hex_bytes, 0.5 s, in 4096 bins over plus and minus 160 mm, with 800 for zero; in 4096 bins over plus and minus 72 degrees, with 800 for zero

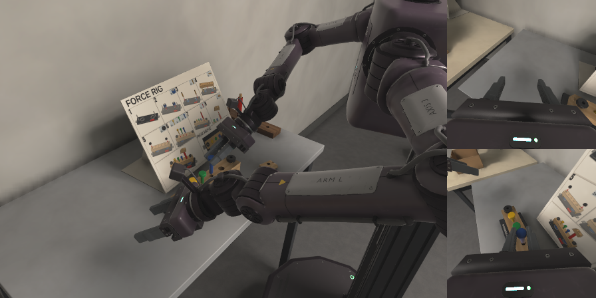R -6 550 775, -68 60 -42, -52 0 85, 20. L -129 525 499, -80 58 17, 21 0 98, 70. Base. Camera 684, 3 55 83, 100 -5 0

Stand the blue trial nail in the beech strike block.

7D17FF811800800800FFF8008008008008008005DD800800800
